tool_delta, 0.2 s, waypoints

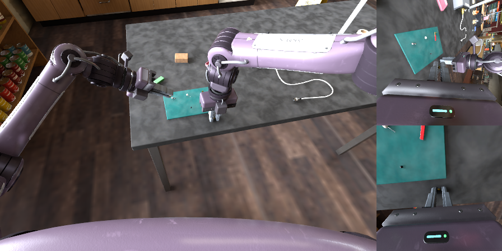R 96 550 395, 0 100 0, 98 0 20, 14. L -66 458 428, 81 56 16, 59 -78 -20, 6. Camera 562, 0 84 55, 100 0 0

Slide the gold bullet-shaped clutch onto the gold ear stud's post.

R500500498500501498501 L500500500500500500498
